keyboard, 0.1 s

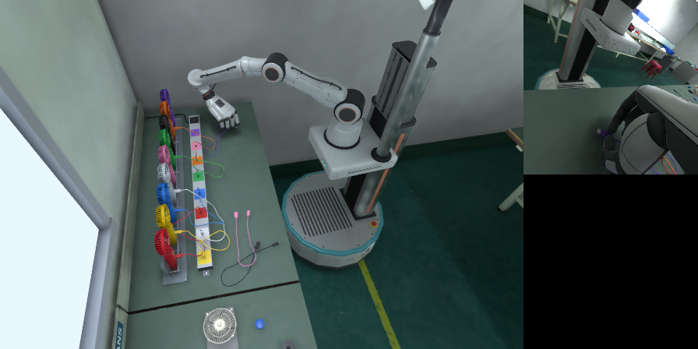R -177 1119 1256, 8 100 2, 78 -5 -62, 0, tips 25 52 154, 26 80 157, 9 62 95, -14 59 84, -31 58 76. Base. Camera 1137, -1 77 64, 100 1 0

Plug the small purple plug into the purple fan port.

> a5 r9 e1
